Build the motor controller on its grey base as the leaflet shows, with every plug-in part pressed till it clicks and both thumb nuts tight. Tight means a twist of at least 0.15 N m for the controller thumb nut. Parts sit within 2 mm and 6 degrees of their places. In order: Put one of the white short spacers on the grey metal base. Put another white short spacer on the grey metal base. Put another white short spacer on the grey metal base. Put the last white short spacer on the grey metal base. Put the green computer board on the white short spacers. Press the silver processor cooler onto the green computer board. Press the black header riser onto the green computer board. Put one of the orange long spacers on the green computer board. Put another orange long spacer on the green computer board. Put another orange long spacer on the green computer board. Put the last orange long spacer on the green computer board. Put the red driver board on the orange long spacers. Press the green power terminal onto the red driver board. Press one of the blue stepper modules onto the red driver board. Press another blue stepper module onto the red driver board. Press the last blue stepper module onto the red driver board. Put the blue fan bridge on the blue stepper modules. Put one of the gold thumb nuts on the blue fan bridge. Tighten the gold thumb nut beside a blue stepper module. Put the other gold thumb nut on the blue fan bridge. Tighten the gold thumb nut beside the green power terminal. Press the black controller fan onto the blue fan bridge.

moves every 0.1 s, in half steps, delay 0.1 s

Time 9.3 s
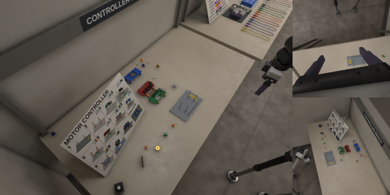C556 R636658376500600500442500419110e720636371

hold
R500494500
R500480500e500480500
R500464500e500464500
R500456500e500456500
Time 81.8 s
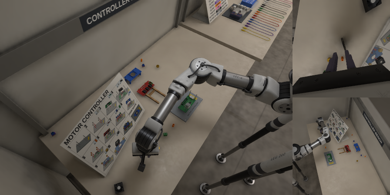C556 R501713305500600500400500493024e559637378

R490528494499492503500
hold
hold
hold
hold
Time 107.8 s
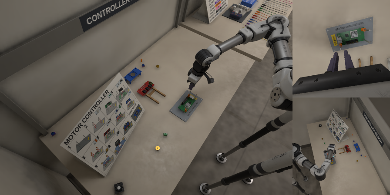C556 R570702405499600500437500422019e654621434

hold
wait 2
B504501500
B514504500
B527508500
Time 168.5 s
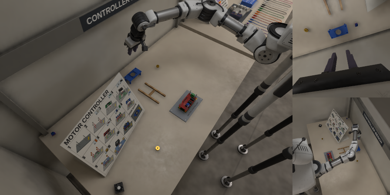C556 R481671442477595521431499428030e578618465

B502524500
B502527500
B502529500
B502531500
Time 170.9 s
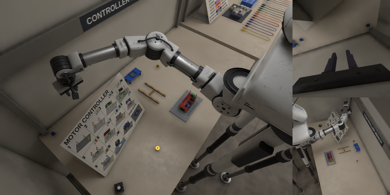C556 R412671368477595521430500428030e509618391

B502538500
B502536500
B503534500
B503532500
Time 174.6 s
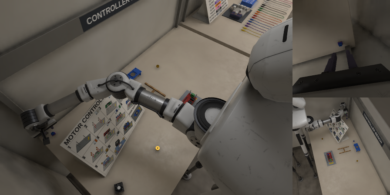C556 R377710338476595521430499428030e475638357

Re491448480
Re492452477
R501498502e494454478
Re491456473
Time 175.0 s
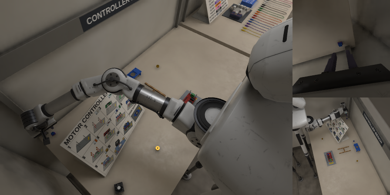C556 R377710338476595521430499428030e474628353

R501500502e491458468
Re492462466
Re493468467
hold
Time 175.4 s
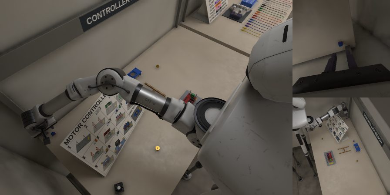C556 R377710338476595521430498428030e472619347

hold
hold
R500504500
R498520504502500499500
R496540505e493538504
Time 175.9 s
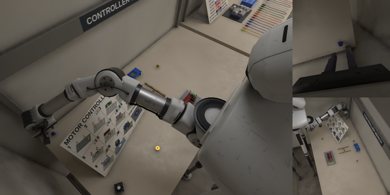C556 R377710338476595521430498428030e472617344

R493556504e493558511
R494562506e494566513
R497550502e496554509
R498534501e500532504
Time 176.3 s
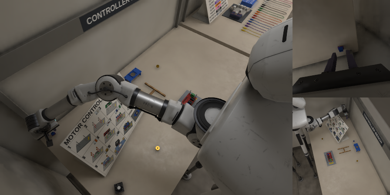C556 R376721339477595522430500428030e470628346

R500516500e499516503
R500504500
hold
R500500500500500500470
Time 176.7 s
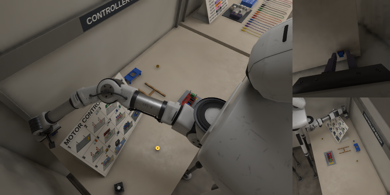C556 R376726339477595522430499428030e470633347

R500500500
hold
hold
hold
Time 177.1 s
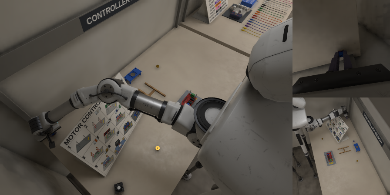C556 R376726339477595522430499428013e470633347

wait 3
R502478499e505490509
R504454500e512480521
R510434501
R516424504
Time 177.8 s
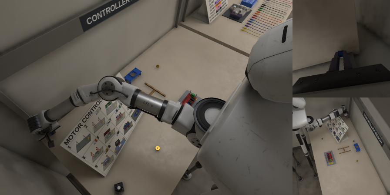C556 R376721339476595522430499428013e471631349

R524414502
R530406504e532440532
R531400505e536448535
R531400505e538448529
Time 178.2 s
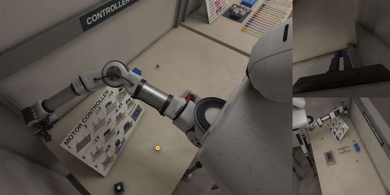C556 R381702340476595522430499428013e477618355

R530400504e538458529
R530402504e537472532
R530402504e533486534
R530402504e529498534
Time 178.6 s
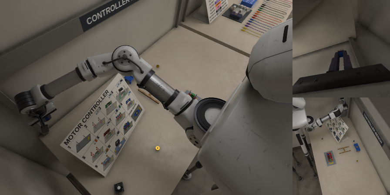C556 R388680341476595522430499428013e485609362

R530402504e525498527
R528406505500500500500e521496520
R524424505e517494513
R517446502e508496507
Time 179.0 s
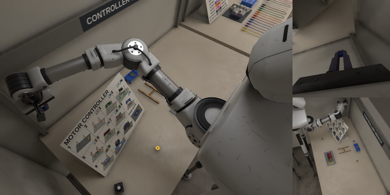C556 R395659342476595522431499428013e491607368

R507472500e501500502
hold
hold
hold
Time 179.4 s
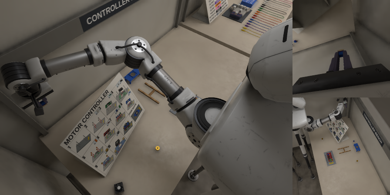C556 R397652342476595522430499428013e492607369

B499499499
B491496491
B478490476
B464484461
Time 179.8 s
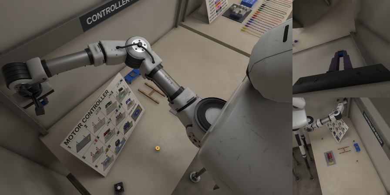C556 R397652343476595522430499428013e495607370

B455481453
B455481453
B463484460
B477490474
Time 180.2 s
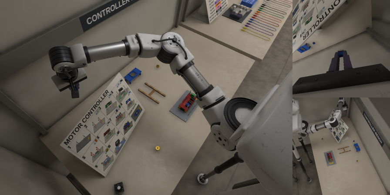C556 R429651364479595525421499438013e527607377

B491496490
hold
R496504501
hold
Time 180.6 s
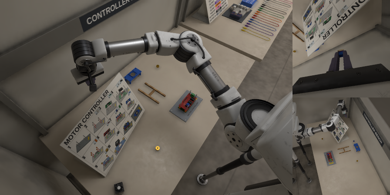C556 R439652370481595526418499442013e538607379

hold
hold
hold
R512506524
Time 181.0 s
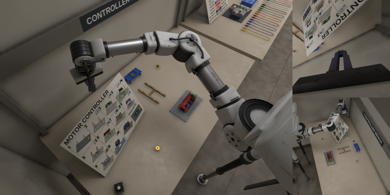C556 R439652370481595526418499442013e538607379

R526510549
R537514574
R543518587
R551520591
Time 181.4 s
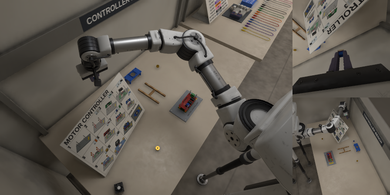C556 R443654379481595526418499442013e544608383

R556520587
R562522581
R569526575
R580528563
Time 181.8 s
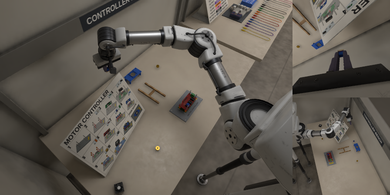C556 R455658399481595526419499442013e557611390

R588530551500502500500
R593530538500512500500
R597530525499522498500
R600532509499530498500
